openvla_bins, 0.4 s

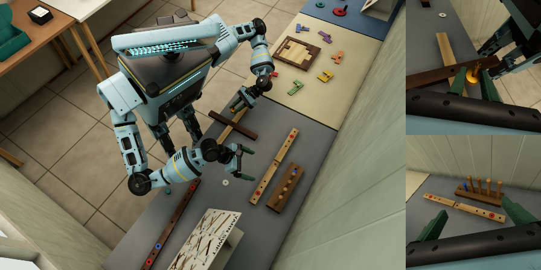R 203 126 1098, 84 33 43, -8 86 -50, 110. L 166 -138 1421, -72 61 33, -43 -77 47, 29. Base. Camera 1240, -4 -50 -86

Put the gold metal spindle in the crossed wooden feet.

128 128 128 128 128 128 255 124 164 115 128 127 129 0 128 128 128
